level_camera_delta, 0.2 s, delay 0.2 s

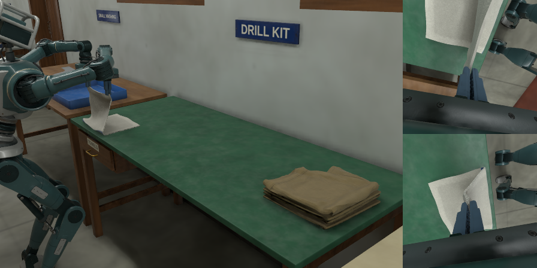R -493 512 2015, -4 100 -3, -80 -5 -60, 3. L -642 510 2199, -3 100 -3, -76 -5 -65, 3. Base. Camera 1519, -1 35 94, 100 4 0

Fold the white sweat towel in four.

R543526529497500503497 L544525528497500503501 B500500500
